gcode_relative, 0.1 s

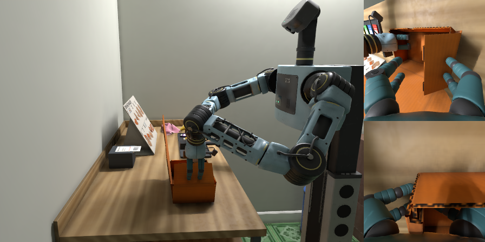R 461 -33 -4, 1 1 -100, -3 100 1, 28, tips 19 -22 109, 19 22 109, -19 22 109, -19 -22 109. L 486 160 133, 2 -54 -84, -3 84 -55, 83, tips 18 49 131, 19 -50 131, -19 -50 131, -19 50 132. Base. Camera 555 1059 490, -3 -98 -22, -100 4 -1

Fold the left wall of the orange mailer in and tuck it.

T1 G91 G1 X0.0 Y0.0 Z0.0 A0.0 B0.0 C0.0 S35.0
T2 G91 G1 X-1.3 Y23.0 Z-0.3 A0.0 B0.0 C0.0 S76.3
T2 M100 (thumb) 0.0 -2.6 0.0
T2 M100 (index) 0.0 2.8 0.0
T2 M100 (middle) 0.0 2.8 0.0
T2 M100 (ring) 0.0 -2.4 0.0
